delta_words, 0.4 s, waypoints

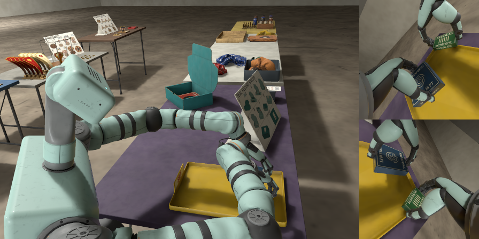R 212 615 704, 0 100 0, 98 0 20, 54, tips 12 7 105, 18 73 106, 4 74 105. L 226 615 823, 0 100 1, -89 0 46, 69, tips 13 1 105, 17 -80 105, 3 -81 105. Base. Camera 698, -3 43 90, 100 6 0

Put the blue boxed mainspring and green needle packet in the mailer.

R left 19 up 28 near 32 ccw 17 close 15t501520498i500489500m500491499 L left 50 up 29 near 23 ccw 9 close 15t502456493i499530498m500516498 B500500500
